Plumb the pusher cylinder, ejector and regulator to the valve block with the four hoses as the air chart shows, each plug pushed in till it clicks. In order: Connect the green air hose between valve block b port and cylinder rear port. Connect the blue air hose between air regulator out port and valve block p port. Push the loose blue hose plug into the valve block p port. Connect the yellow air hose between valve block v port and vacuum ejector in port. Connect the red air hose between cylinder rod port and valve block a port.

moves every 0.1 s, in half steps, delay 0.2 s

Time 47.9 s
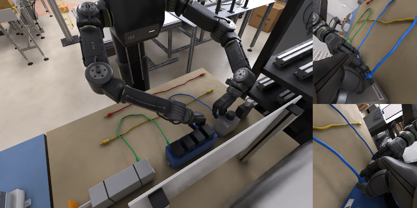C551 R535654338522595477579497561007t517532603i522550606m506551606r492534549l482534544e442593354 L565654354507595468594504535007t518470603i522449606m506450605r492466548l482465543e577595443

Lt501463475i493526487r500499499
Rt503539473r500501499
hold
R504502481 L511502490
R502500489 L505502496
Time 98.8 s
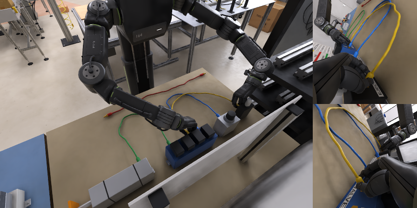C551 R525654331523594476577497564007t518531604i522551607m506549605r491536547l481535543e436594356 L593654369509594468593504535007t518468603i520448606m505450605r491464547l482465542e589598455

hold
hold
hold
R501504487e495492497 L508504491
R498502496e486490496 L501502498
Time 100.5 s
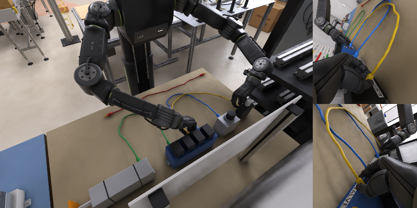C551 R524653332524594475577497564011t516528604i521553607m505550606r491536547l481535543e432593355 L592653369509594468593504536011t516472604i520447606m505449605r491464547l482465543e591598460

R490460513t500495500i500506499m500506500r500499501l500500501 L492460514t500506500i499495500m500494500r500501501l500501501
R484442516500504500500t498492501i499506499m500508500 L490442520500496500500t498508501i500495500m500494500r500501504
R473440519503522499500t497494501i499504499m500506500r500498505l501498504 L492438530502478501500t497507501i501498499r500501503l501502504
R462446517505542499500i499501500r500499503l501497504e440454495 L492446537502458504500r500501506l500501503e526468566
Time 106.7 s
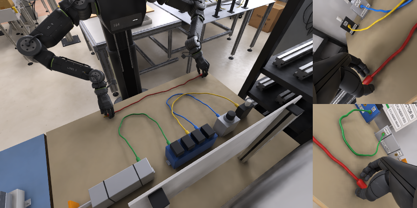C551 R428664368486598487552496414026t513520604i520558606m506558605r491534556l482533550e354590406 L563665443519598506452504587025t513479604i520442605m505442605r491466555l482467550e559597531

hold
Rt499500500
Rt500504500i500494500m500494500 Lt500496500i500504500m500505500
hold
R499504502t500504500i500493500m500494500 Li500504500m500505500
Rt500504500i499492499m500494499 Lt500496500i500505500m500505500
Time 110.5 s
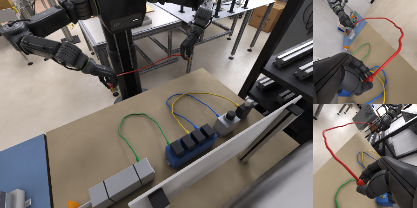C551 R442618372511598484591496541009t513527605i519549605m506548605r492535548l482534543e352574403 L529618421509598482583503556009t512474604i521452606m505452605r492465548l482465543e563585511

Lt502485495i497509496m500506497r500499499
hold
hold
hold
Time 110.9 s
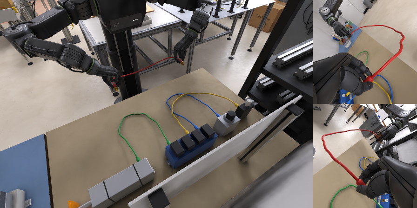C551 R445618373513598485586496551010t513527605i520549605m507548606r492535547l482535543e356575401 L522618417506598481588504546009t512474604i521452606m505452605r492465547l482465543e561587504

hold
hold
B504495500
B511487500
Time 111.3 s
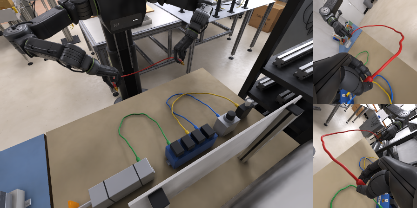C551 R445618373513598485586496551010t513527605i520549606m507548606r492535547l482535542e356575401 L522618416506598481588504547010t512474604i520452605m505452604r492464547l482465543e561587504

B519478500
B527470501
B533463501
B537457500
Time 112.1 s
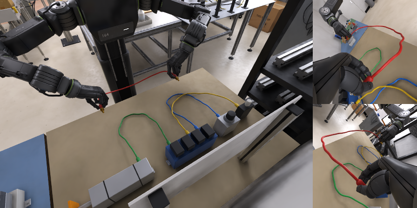C551 R435618341513598485586496551010t513527605i520549606m507548606r492535547l482535542e346575372 L512618384506598481588504547010t512474604i520452605m505452604r492464547l482465543e552587474

Rt502523490i498490496r500501500 B538457500
B534462500
B528468501
B520476501
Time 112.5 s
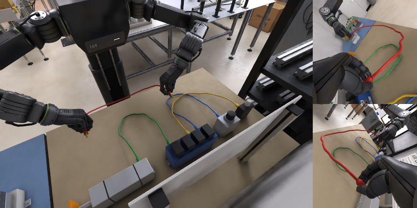C551 R426619315513598486586496551009t513527604i520549606m507548606r492536547l482535542e338575346 L503619358506598482588504547010t512474604i520452605m505452604r492464547l482465543e543587449

B513485500
hold
hold
hold
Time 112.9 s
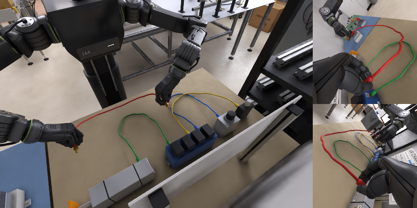C551 R422619304513598486586496551009t513527604i520549606m507548606r492536547l482535542e333575332 L499618347506598481588504547010t512474604i520452605m505452604r492464547l482465543e539587436

hold
hold
hold
hold
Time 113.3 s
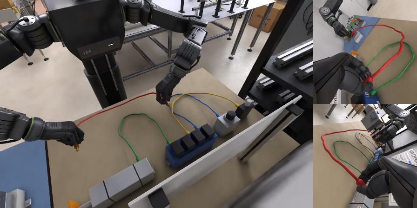C551 R423618305513598485586497551009t513527604i520549606m507548606r492536547l482535542e333575332 L500618349506598481588504547010t512474604i520452605m505452604r492464547l482465543e539587435

hold
hold
R505512496 L505512496
R509528489 L510528487
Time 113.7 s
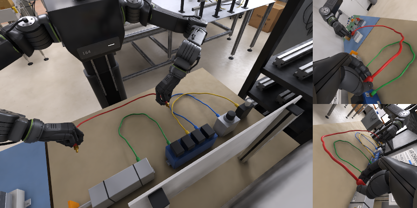C551 R423618305513598485586496551009t513527604i520549606m507548606r492536547l482535542e333575332 L500618348506598481588504547010t512474604i520452605m505452604r492464547l482465543e539587435

R516548481 L515548479
R519564476t503523491m497488494 L520564475t501484495i498509497m500505498
R521578473 L521578473
R519586472 L519588472t501482493i498510496m500506497
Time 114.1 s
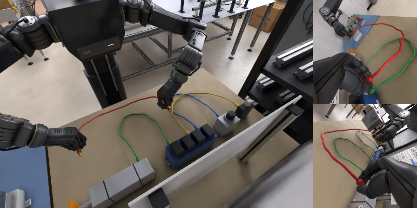C551 R425624302513598486586496551009t513527604i520549606m507548606r492536547l482535542e335577331 L502624345506598481588504547010t512474604i520452605m505452604r492464547l482465543e538589434

R517584475m500490495 L517586475t501480492i498512495m500508496
R514578480 L515578479498502499500t502478492m500509496
R511564486 L511562486
R506548490 L506548490
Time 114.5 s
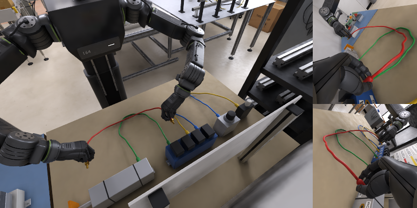C551 R428638297513598486586496551009t514527604i520550606m504547605r492536547l482535542e341583328 L505638340505598482588504547009t511474604i520452605m506451604r492464547l482465543e535595431

R503528495t500523491 L503528495i497512495
Rt500520492i498490496m501492496 Lt502485495i498509497m499506498
Rt499516494i499492497m501494497 Lm499506497
hold
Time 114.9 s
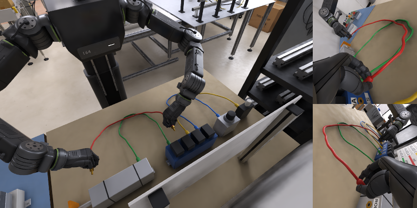C551 R429646295513598486586496551009t514527604i520550606m504547605r492536547l482535542e345587328 L506646338505598481589504546009t511473604i520452605m506451605r492464547l482465543e533599429

Rm499492497
hold
hold
hold
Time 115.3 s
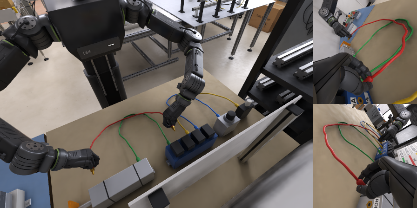C551 R429646295513598485586496551010t513527604i521550606m506549606r492536547l482535542e345587328 L506646338506598481589504546009t511474604i520452606m506451605r492464547l482465543e533599429

R501496503
Re505494496
hold
R501498503
Lt503485494
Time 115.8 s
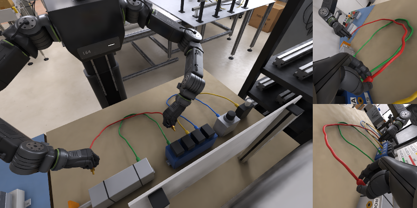C551 R429646295513598485586496551010t513527604i521550606m505549606r492536547l482535542e345587328 L506646338506598481589504546009t511474604i520452606m506451605r492464547l482465543e533599429

hold
hold
R501508498 L503510499500498500500
R501520494 L505520496500494500500
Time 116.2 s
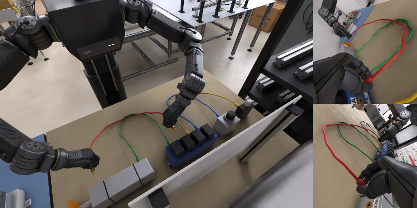C551 R429646295513598485586496551010t513527604i521550606m505549606r492536547l482535542e345586327 L506646338506598481589504546010t512474604i520452606m506451604r492464547l482465543e533599429

R505530487500498500500 L507530488500490500500
R507534481 L510534483498486499500e492508486
R511530474498496499500 L513532475498482499500
R513524470498496499500 L517524471497480498500t503484495i498510496m499507497
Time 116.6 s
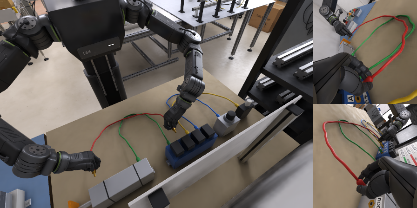C551 R430649294513598486585496552010t513527604i521550606m505549606r492536547l482535542e347588327 L507649337506598481587504549009t512474604i520452606m506451604r492464547l482465543e532600428

R515516474t500517494i498491496m499491495 L516514473498484499500t503481494i497511496m499508497
R513508478t500518494i498490496m499490495 L513506478t504479493i497512495m499509496
R508500486 L508502486t503481494i498511496m499507497
Ri498491497m500491496 Lt503485495i499510496m500506497
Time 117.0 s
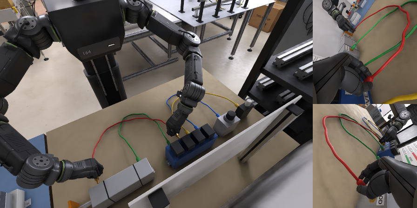C551 R432654289514598486584496554010t513527604i520549605m505548606r492536547l482535542e353591326 L510654332508598481582504558009t512474604i520452606m505451605r492464547l482465543e531601425

Rt500517494i498492497m500492496 Lt502485495i498510496
R499498502
hold
L499498502
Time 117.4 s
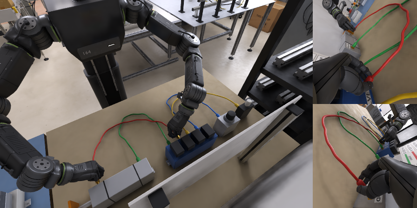C551 R433653287514598485584496554010t513526604i520549605m505548606r492536547l482535542e355592326 L511654331509598481581504558009t513474604i520452606m506452604r492464547l482465543e530601424

L498498499
R503500499 L497496493
L497494493
R501498498
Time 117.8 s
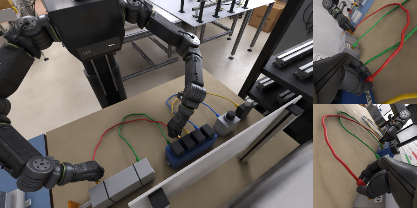C551 R433654287514598485584496554010t513526604i520549605m505548606r492536547l482535542e355592326 L511654330509598481581504558009t513474604i520452606m506452604r492464547l482465543e530601424

R500498500
L499498502
hold
hold
R502498501 L500500500
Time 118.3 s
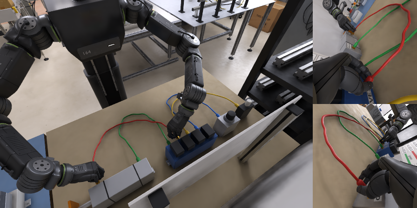C551 R433654286514598485584496554010t512526604i520549605m505548606r492536547l482535542e356592325 L510653329509598481581504558009t513474604i520452606m506452604r492464547l482465543e529601423

R504498500 L502500497
R505498499 L503500495
R505498496 L506498494498502499500
R504498493 L508498495497510498500
R504498493500498500500 L509500496493518496500
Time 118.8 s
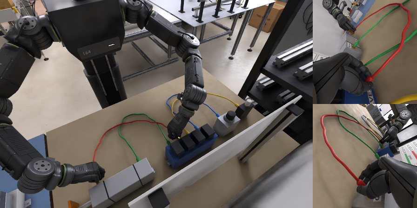C551 R434654286514598485584496554010t512526604i520549605m505548606r492536547l482535542e356592325 L511654328509598481581504558009t513474604i520452606m506452604r492464547l482465543e529601422

R503498495
L504500500497510498500t500482494
Rt500519493i498491497 L503500499498504499500t500480493i498512496m499507497
Rt500521492i498490496m500491496 Lt500478491i498513494m499508496
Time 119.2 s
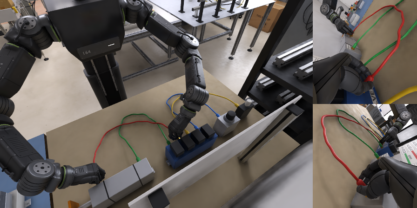C551 R435654285514598486584496554010t513526604i520549605m505548605r492536547l482535542e358592325 L512654328509597478585504552009t514474604i520452606m506452604r492464547l482465543e528602421

Rt501523491i498488496m500490495
hold
Rt502533483i497482492m499484491l500500501 Lt502469484i495519491m498513493
Rt505542473i496477488m498479487 Lt504460474i494524487m498518489
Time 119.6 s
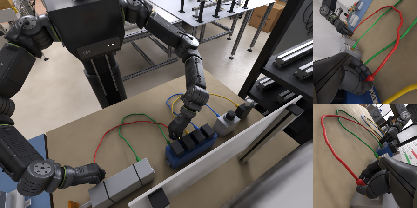C551 R435654285514598486584496554010t513527604i520549605m505548605r492536547l482535542e359592325 L512654328509597477586504551009t514473604i521451606m506452604r492464547l482465543e528602420

R502498497496498500500t505542472 L504500498498502499500t504459474i494525487m499519489
R502500489492494498500t505542472i495476487m499478486 L510502495493506496500i494526486m500519488
R502502485490490494500m498478487 L514502492490510494500
R504502481490488494500t504541473l500500499 L517504487488512493500i494527486
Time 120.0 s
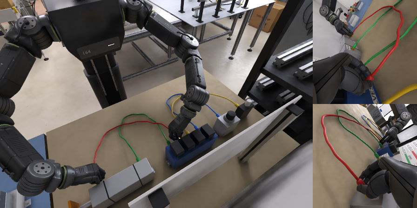C551 R435654285514598485584497555008t514528604i519549606m505548605r492536547l481535543e359592325 L512654328509597477586504550007t514471604i520451606m504452604r492464547l482465543e528602420

R505504480490488494500 L516504484490512494500
R506502478488488493500 L516502484489512496500
R507504476488490493500 L517504483489510496500
R508504475490492494500 L519506481489508496500
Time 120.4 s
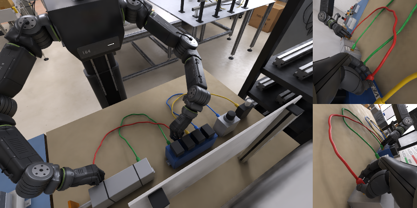C551 R435654283518596481579497561008t515529604i521550606m506548606r492536547l481535542e360593325 L514654327510595471590504544007t515471604i521451606m506452604r492464547l482465543e527602420

R509504473491494495500t504540473m497476485 L518506478491506495500t504460474i493526486
R509504473493496496500 L517506480493504496500
R508504475495498497500 L516506481495502497500
hold
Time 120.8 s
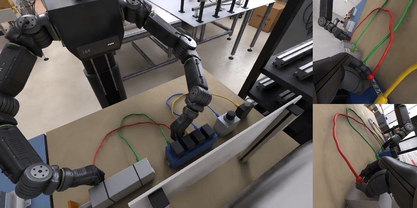C551 R435654282523595477576497565007t518531603i521552606m506549606r492536547l481535542e361594325 L514654326510593465592504539007t516470603i522450607m506451605r492464547l482465543e526603419

R505506480498500499500
hold
hold
hold
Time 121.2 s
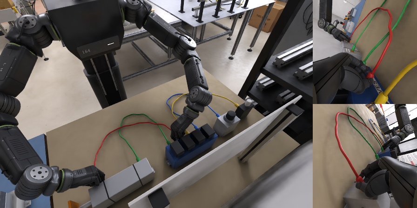C551 R436654281524594476575497566007t519531603i521552606m506549606r492536547l481535542e362594325 L515654325510593464593504537007t518469603i522448607m506450605r492464547l482465543e526603418

R503504490 L508504491
R501502498 L501502498
R499500506e475490503 L495500504
R496500511e475488503 L492500509
R496500511
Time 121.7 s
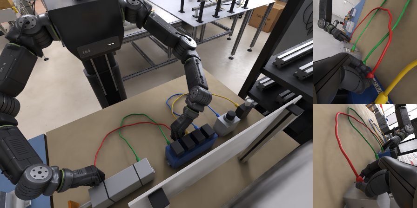C551 R436654281524594476575497566007t519531603i521552606m506549606r492536547l481535542e361594325 L515654325511592463593504538007t518469603i522448607m506450605r492464547l482465543e527603419

L493498508
L494498506
hold
R496498507
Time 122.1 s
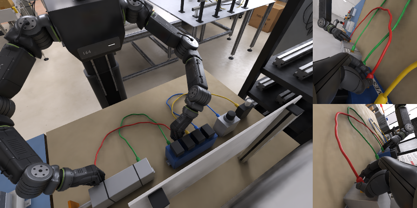C551 R436654282524594476575498566007t517530603i521552606m505548606r492536547l481535542e358593325 L514654326511592463592504538007t517469603i521449607m506451605r492464547l482465543e528603422

hold
Rt501523490i497486495m499488494 Lt501478490i497515494m499511494
R495496509t501500500i500499500m500499500 L494496506t501500500i500501500m500501500
R495494509t500499500i500501500m500501500 L494494506t500501500i500499500m500499500
R495492509t501499500i500502500m501502500 L496492507t500501499i499498500m500498500
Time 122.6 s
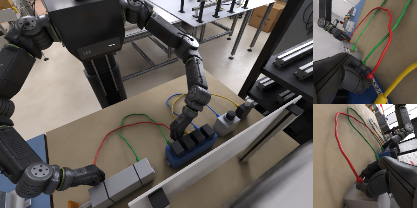C551 R436654282524594476575498566008t517530603i520552606m505548606r492536547l481535542e357593325 L514654326511592463592504538007t516470603i521449607m506451605r492464547l482465543e528603422

R496490507t501500499i500502499m500502499 L496490507t500500499i499498500m500497500
R497486505t501499499i500503499m500502499 L496488507t500501499i500497499m500497500
R497476510t498493500i500507499m500509499r500498502l501499503 L495478509t499507500i500492499m500492500r500501503l500500502
R493460515t497493501i500505500m500508500r500498503 L493460515t498507501i499494499m500494500l500501503
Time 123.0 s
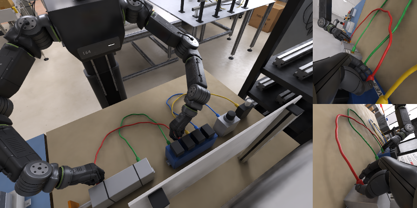C551 R435653283524594476575498566012t517527604i520554606m505550606r492536547l481535542e356592325 L514653327511592463592504538012t516473603i521447607m506449605r492464547l482465543e528603423

R485440528t496495501i500502500r500498506l501498505 L485440528t497505501i499497499r500502506l500502505
R475424546l500499503 L475424546e530466539
R465416563 L465416563i500501500r500500503l500500503
R458416578t499500500r500500502l500500501 L457416579i500501500r500500502l501500501
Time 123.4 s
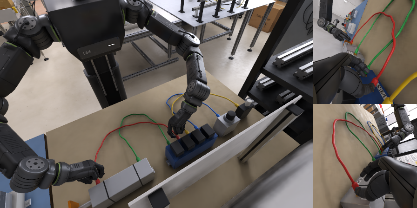C551 R434647285524594476575498566025t515521604i520559605m505558606r492534550l482534546e353590326 L512647329511592463592504538025t514479604i520440606m506442605r492465550l482466546e530601425

R455424583r500500502l500500501 L455424583r500500502l501500501
R456436581l500500501 L457438579l500500501
R462450568m501500500l500500501 L463452569l500500501
R470464554l501500501 L470464554l500500501
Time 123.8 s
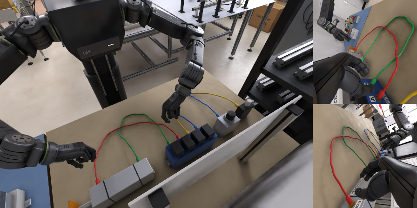C551 R428634296524594475576498565026t513520604i520559605m505559606r492534554l482533548e340583329 L506634340512592463592504538025t513480604i520442605m506442605r492466554l482467549e536595436

R480476537l501500501 L479476539
hold
Rl500500501
hold
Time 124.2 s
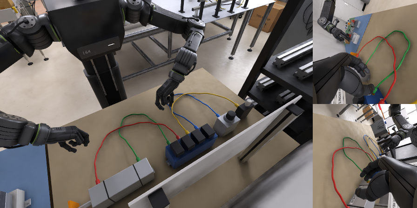C551 R422627306524594475575498566026t513520604i520559605m506559606r492534555l482533549e331579334 L501627349512592463592504538025t513479604i520442605m506442605r492466555l482467550e539591443

hold
R498498503
hold
hold
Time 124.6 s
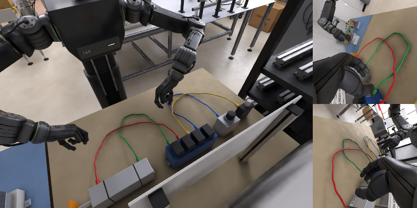C551 R422626307524594476575498566026t513520604i520559605m506559606r492534555l482533550e330578334 L501626350511592463592504538025t513479604i520442605m506442605r492466555l482467550e539591444

hold
hold
hold
hold
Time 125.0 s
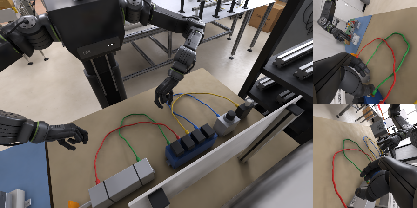C551 R422626307524594476575498566026t513520604i520559605m506559606r492534555l482533550e330578334 L500626351511592463592504538025t513479604i520442605m506442605r492466555l482467550e539591444

hold
hold
hold
hold
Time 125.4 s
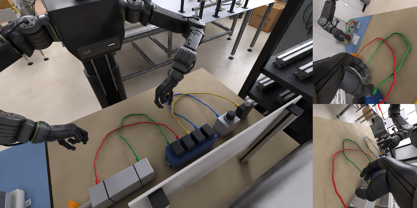C551 R422626307524594476575497566026t513520604i520559605m506559606r492534555l482533550e330578334 L500626350511592463592504538025t513479604i520442605m506442605r492466555l482467550e539591444

hold
hold
hold
hold
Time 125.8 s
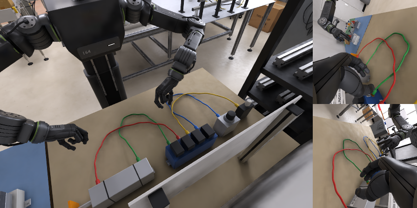C551 R422626307524594476575497566026t513520604i520559605m506559606r492534555l482533550e330578334 L500626350511592463592504538025t513479604i520442605m506442605r492466555l482467550e539591444

done
